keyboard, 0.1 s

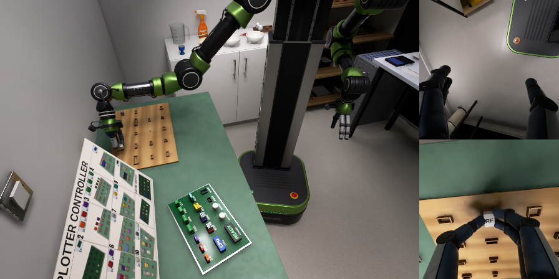R -424 713 729, -1 100 2, -22 -2 97, 11, tips 0 -14 143, 12 14 146, -12 14 146. L 568 762 833, -5 93 -36, 13 37 92, 126, tips 0 75 145, 12 -74 147, -12 -74 147. Base. Camera 1594, -3 69 72, 100 4 0

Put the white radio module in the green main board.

R> r5 k1 j2 x11
